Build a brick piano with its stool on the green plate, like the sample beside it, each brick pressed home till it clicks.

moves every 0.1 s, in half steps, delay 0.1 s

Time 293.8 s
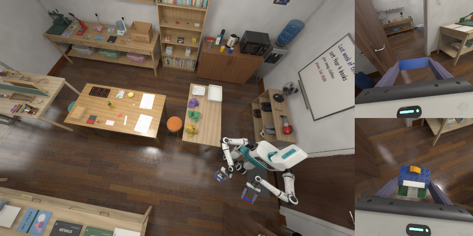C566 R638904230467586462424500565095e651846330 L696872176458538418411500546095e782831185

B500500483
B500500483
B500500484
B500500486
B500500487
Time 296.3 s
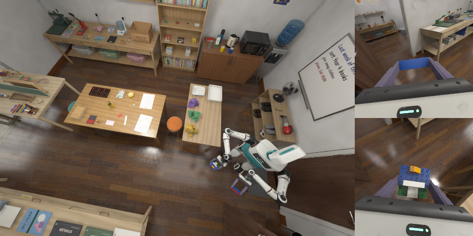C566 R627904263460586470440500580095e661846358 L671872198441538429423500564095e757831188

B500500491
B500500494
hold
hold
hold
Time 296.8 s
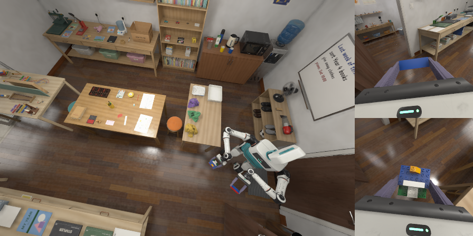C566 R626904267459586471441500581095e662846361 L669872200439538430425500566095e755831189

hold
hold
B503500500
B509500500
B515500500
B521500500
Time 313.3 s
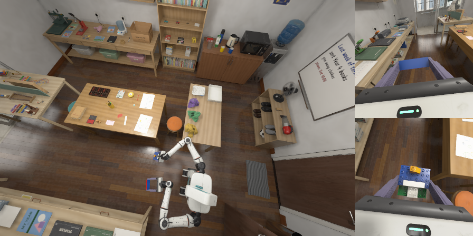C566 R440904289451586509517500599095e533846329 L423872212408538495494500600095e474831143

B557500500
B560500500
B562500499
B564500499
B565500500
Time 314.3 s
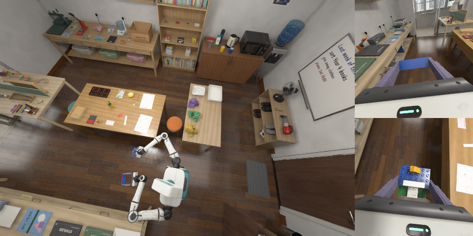C566 R370904301451586509517500599095e462846342 L352872225408538495495500600095e404831155

B573500500
B574500500
B575500500
B575500500
B575500500
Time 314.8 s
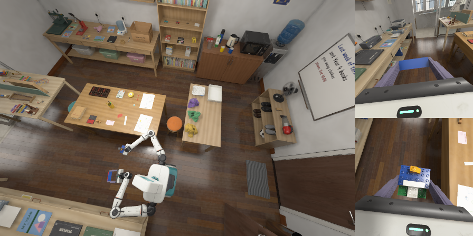C566 R329904309451587509517500599095e422846349 L312872232408538495495500600095e364831162

B576500500
B576500500
B576500500
B575500500
B575500500
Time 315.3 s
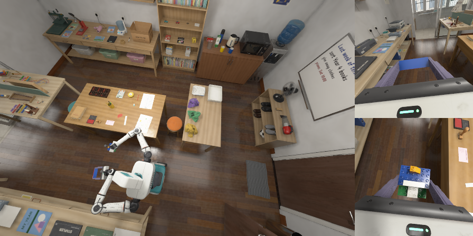C566 R288904316451587509517500599095e381846356 L271872239408538495495500600095e322831170

B574500500
B574500500
B573500500
B572500500
B571500500
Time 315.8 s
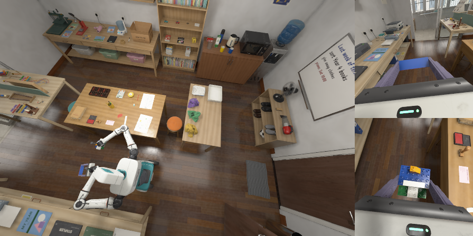C566 R252904322451587509517500599095e349846361 L235872245408538495495500600095e290831175

B570500500
B568500499
B567500499
B565500500
B563500500
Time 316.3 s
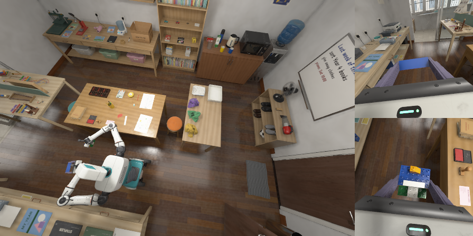C566 R211904330451587509517500599095e304846369 L194872253408538495495500600095e245831183

B561500500
B560500500
B558500500
B555500500
B552500500
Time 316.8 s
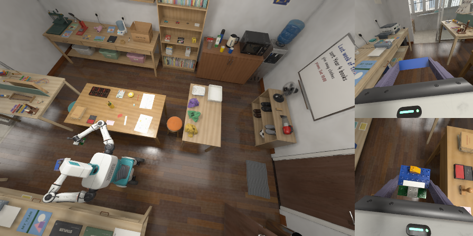C566 R179904335451587509517500599095e272846375 L162873258408538495495500600095e213831189

B550500500
B548500500
B545500500
B542500500
B539500500
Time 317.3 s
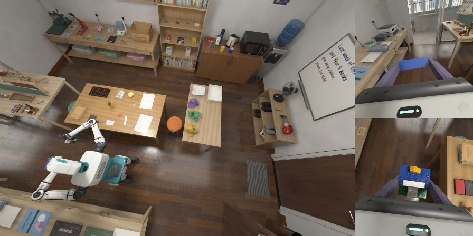C566 R154904340451587509517500599095e247846380 L136872263408538495495500600095e188831193

B537500500
B534500500
B531500500
B527500500
B524500500
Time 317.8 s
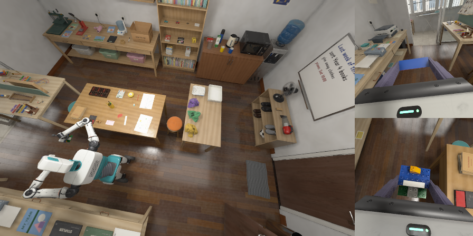C566 R137904343451587509517500599095e232846382 L120872266408538495495500600095e173831196

B521500500
B518500500
B515500500
B511500500
B508500500
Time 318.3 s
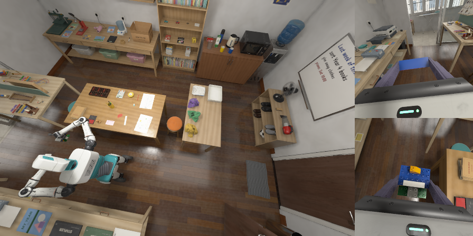C566 R127904345451587509517500599095e220846384 L109873268408538495495500600095e161831198

B505500500
hold
hold
hold
hold
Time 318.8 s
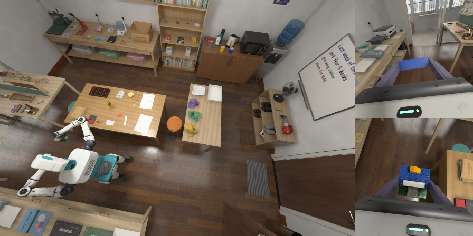C566 R126904345451586509517500599095e219846385 L108872268408538495495500600095e160831198

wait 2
B505500500
B511500500
B519500500
B526500500
B532500500
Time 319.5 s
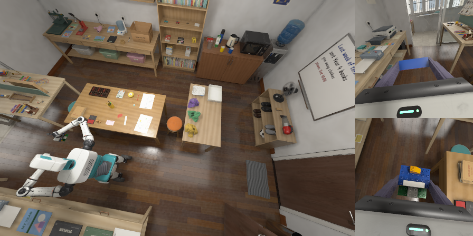C566 R120904346450586509517500599095e211846386 L103872269408538495495500600095e152831200

B538500500
B544500501
B550500501
B554500500
B558500500
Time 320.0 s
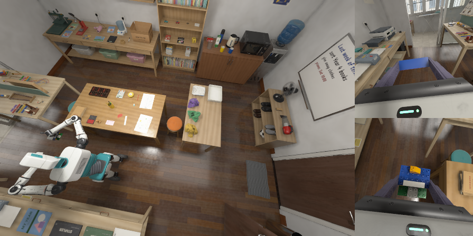C566 R096904350450586509517500599095e186846390 L079872273408538495495500600095e128831204

B562500500
B566500500
B568500501
B570500501
B571500500
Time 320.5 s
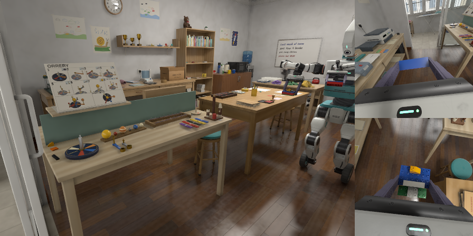C518 R744584689461587468436500577095e771526784 L792553626444538426421500561095e875511618

B571500500
B571500501
B570500501
B569500500
B566500500
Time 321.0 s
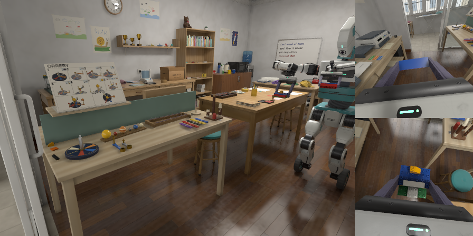C518 R714584664461587468436500577095e741526759 L762553601444538426420500561095e845511593

B563500500
B559500501
B555500501
B551500500
B546500500
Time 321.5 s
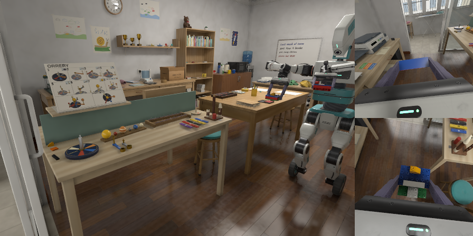C518 R689584643461587468436500577095e716526738 L736553580444538426420500560095e820511573

B539500500
B533500500
B527500500
B520500500
B513500500
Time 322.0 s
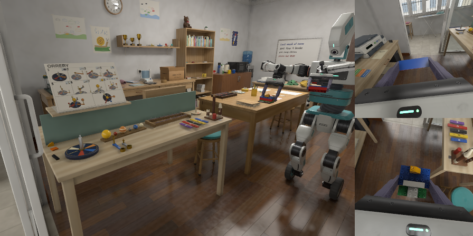C518 R675584631461587468436500577095e705526728 L722553569444538426420500560095e809511563

B506500500
hold
hold
hold
hold
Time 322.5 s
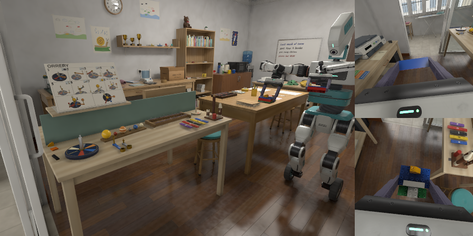C518 R672584629461586468436500577095e702526726 L720553566444538426420500561095e806511561

hold
B502500500
B505500500
B510500500
B514500500
B518500500
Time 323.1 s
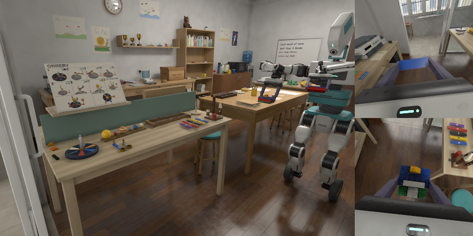C518 R670584628461586468436500577095e699526724 L718552565444538426420500561095e803511558

B522500500
B526500500
B530500500
B535500500
B538500500
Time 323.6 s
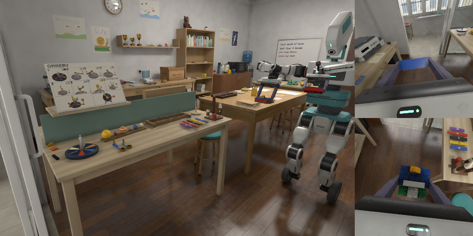C518 R661584620461586468436500577095e690526716 L709553557444538426420500560095e795511551

B542500500
B545500499
B548500499
B552500500
B555500500
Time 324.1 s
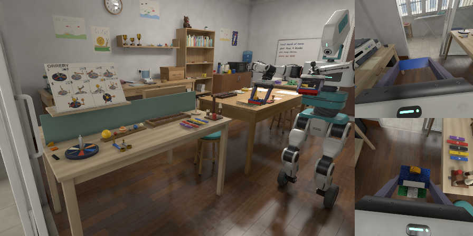C518 R643584605461586468436500577095e672526702 L690553542444538426420500561095e776511536

B558500500
B560500500
B563500500
B565500500
B567500499
